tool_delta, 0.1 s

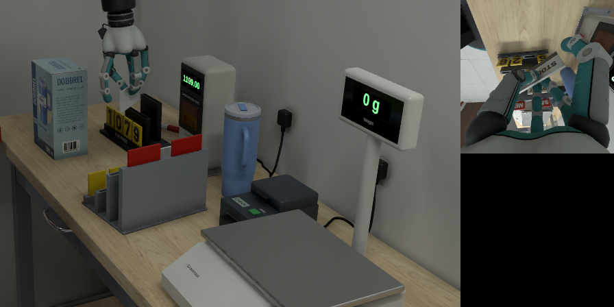R -201 554 1716, 14 99 -4, 94 -14 -31, 3, tips 0 -8 146, 67 -22 147, 6 8 146, -6 8 146, -67 -22 147. Camera 791, 2 38 93, 100 -6 0

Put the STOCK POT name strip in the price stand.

R550479507502506474497t500515490i500501500m494492495r507491493l500501500
